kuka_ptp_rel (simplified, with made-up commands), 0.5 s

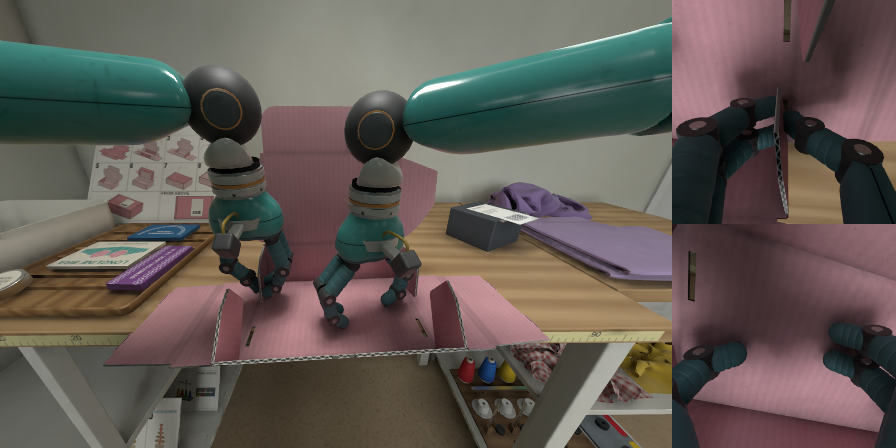R joints 84 36 -78 93 79 -80 -38, 452 -43 11, 1 1 -100, -38 93 1, 57, tips 0 -36 135, 12 40 138, -12 37 138. L joints 75 45 -66 100 70 -86 -20, 479 112 34, 12 0 -99, -3 100 0, 0, tips 0 5 144, 12 -10 146, -12 -7 143. Torso joints 473. Base. Head 0 22. Camera 199 0 242, 93 0 -37, 0 -100 0

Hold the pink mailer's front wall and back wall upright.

R: PTP_REL {A1 2.96, A2 7.87, A3 6.19, A4 3.17, A5 12.10, A6 -3.97, A7 12.73}
R: GRIP(126.1)
R: SET_thumb({thumb_x 0.0, thumb_y -34.2, thumb_z 4.0})
R: SET_index({index_x 0.0, index_y 19.4, index_z -0.8})
R: SET_middle({middle_x 0.0, middle_y 27.8, middle_z -0.4})
L: PTP_REL {A1 0.05, A2 0.06, A3 0.03, A4 0.18, A5 -0.02, A6 -0.07, A7 0.13}
